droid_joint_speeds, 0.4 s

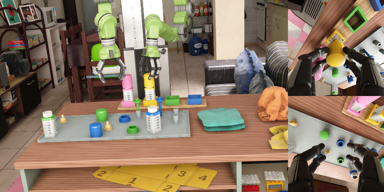R joints -8 3 70 38 124 142 23, 555 -133 199, 0 0 -100, -32 95 0, 58, tips 18 -37 147, 18 37 147, -18 36 146, -18 -37 146. L joints -26 -41 74 80 52 -130 -69, 386 26 155, 12 -15 -98, 80 60 0, 33, tips 20 24 146, 18 -25 146, -18 -28 147, -18 28 147. Torso joints 757. Base. Camera 2099 88 594, -95 -5 -30, -3 100 -8

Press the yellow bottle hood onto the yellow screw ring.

[0.00, -0.01, 0.00, 0.00, 0.00, 0.00, 0.00, 0.54, 0.000, 0.000, 0.000, 0.000, 0.000, 0.000, 0.000, 0.000, 0.000, 0.000, 0.000, 0.000, -0.01, -0.10, 0.34, -0.06, 0.20, -0.29, 0.23, 0.54, -0.002, 0.031, 0.004, 0.000, -0.028, 0.001, 0.000, -0.019, 0.002, 0.000, 0.021, 0.001, 0.000, 0.000, 0.000, 0.000]
